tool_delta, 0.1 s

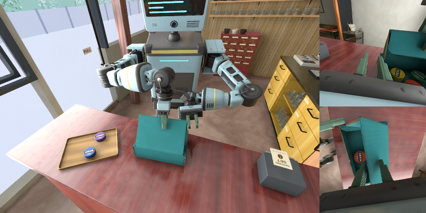R 7 448 456, -1 97 -22, -12 -22 -97, 31. L 140 491 482, -8 6 -100, -98 16 8, 24. Base. Camera 612, -2 61 79, 100 4 0

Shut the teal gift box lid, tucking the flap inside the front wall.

R498494506495498501498 L498459507498504517500 B500500500
